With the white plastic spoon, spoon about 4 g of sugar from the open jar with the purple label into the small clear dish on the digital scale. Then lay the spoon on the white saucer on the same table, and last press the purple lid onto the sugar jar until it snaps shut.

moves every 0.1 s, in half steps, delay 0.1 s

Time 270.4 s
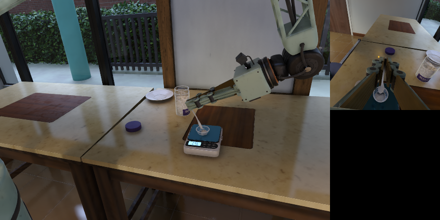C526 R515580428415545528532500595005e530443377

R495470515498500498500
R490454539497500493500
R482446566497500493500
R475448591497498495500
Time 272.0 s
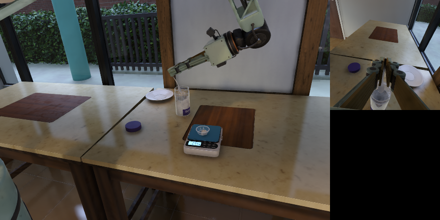C526 R503571484412538528531500595005e514452409

R509550496
R505538495499502496500
R507524497496502489500
R507514497493500482500
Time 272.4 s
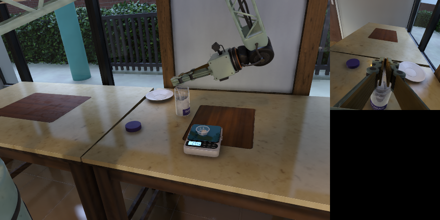C526 R505579483412537529532500595005e517459409

R504506499492500478500
R498500502492500472500
R491500502488500467500
R482494507487498463500
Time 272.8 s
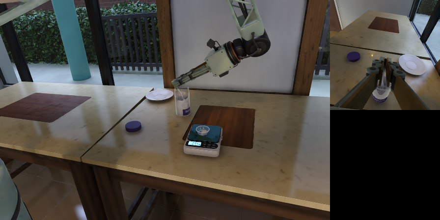C526 R504580483420553527532500595005e511447409

R476490507486498460500
R474488509486498458500
R474488509484498458500
R474492509484500458500
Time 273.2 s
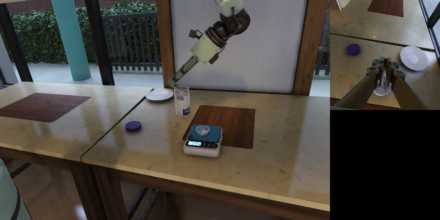C526 R499578485438575521532500595005e495427411

R474496509485500456500
R476500507485498456500
R476502507483498456500
R480502508484498458500
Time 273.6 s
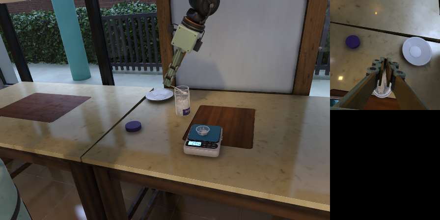C526 R494578487463592513532500595005e476412414

R484498507485500462500
R489492506490500469500
R489486506493500476500
R491484502495500485500
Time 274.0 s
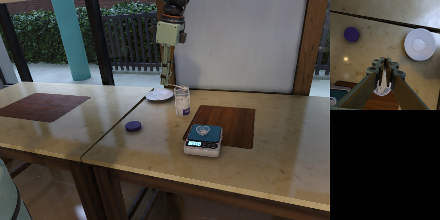C526 R491577488484599506532499595005e462405416

R494488501495500493500
hold
R500500502
hold
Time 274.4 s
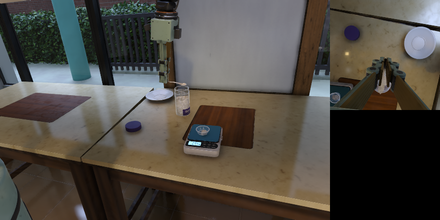C526 R490575488487599504532500595005e460404417

hold
hold
R501500496
R503500484
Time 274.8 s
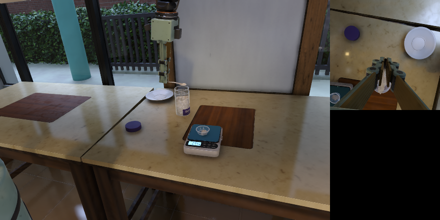C526 R490575488487599504532500595005e460404416

R506498469
R513498446
R520498424
R520506412
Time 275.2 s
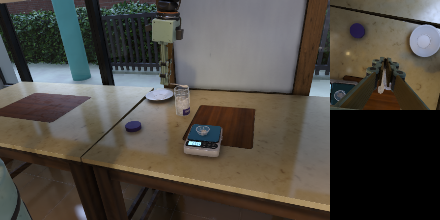C526 R493575477488599505532499595005e462399410

R517516409
R512530413
R510538412
R510544414
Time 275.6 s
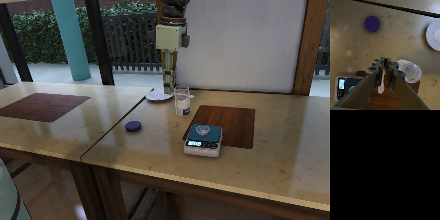C526 R496581458487599506532498595005e468397403

R510542414498498502500
R511534417500498510500
R514524421502500519500
R520510435506500530500
